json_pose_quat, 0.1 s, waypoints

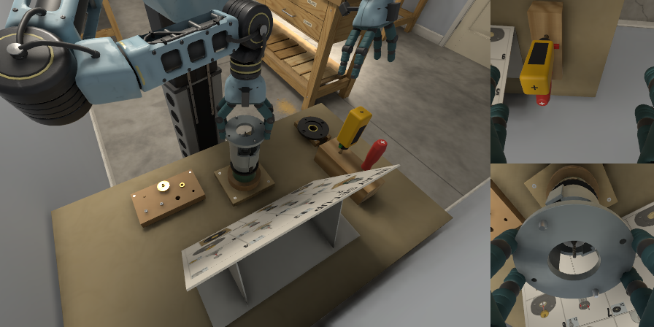R 337 -133 1038, 10 -9 -99, 67 74 0, 83, tips 19 -47 131, 19 52 132, -19 50 131, -19 -49 132. L 426 184 1122, 30 -5 -95, 15 99 0, 112, tips 19 66 131, 19 -66 131, -19 -66 131, -19 66 131. Base. Camera 631 -408 1442, -43 42 -80, 67 74 2
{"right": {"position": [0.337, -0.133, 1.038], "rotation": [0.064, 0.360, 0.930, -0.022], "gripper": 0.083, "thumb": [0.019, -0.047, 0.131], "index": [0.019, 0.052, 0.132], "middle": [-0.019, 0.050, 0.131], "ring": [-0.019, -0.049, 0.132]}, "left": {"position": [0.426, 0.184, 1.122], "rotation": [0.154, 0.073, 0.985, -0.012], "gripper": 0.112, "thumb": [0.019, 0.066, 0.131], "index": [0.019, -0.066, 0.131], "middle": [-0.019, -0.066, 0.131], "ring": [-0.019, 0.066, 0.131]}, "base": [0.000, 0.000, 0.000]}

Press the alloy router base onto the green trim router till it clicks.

{"right": {"position": [0.336, -0.132, 1.035], "rotation": [0.066, 0.356, 0.932, -0.026], "gripper": 0.068, "thumb": [0.018, -0.013, 0.126], "index": [0.022, -0.002, 0.121], "middle": [-0.016, -0.004, 0.119], "ring": [-0.016, 0.002, 0.121]}, "left": {"rotation": [0.155, 0.070, 0.985, -0.014]}}
